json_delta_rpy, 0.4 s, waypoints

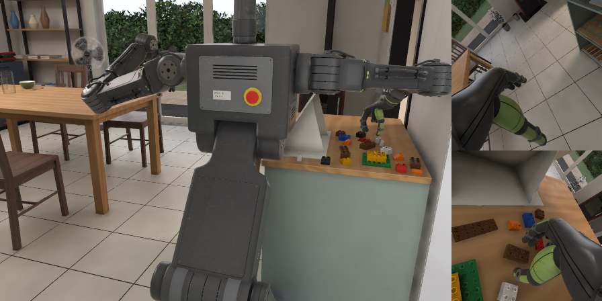R 529 -381 889, -1 0 -100, 71 70 0, 49, tips 15 15 125, 23 79 125, 6 79 125, -10 40 66, -22 40 59. L 388 444 1027, 0 0 -100, -100 0 0, 96, tips 15 12 123, 21 -106 124, 4 -106 125, -13 -107 122, -28 -104 102. Base. Camera -982 -286 1265, 90 31 -31, 32 -95 0

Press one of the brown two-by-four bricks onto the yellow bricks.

{"right": {"position": {"x": 26.5, "y": 7.1, "z": -14.8}, "rotation": {"roll": -0.1, "pitch": 0.0, "yaw": 11.0}, "thumb": {"thumb_x": 0.1, "thumb_y": -0.5, "thumb_z": -0.1}, "index": {"index_x": -0.2, "index_y": -0.3, "index_z": 0.0}, "middle": {"middle_x": 0.0, "middle_y": 0.2, "middle_z": 0.1}, "ring": {"ring_x": 0.0, "ring_y": -0.1, "ring_z": 0.0}, "little": {"little_x": 0.2, "little_y": 0.0, "little_z": -0.5}}, "left": {"position": {"x": 0.3, "y": 0.4, "z": 0.1}, "rotation": {"roll": -0.1, "pitch": 0.0, "yaw": 0.0}}, "base": {"forward": -0.1, "left": 0.0, "turn_left": 0.0}}
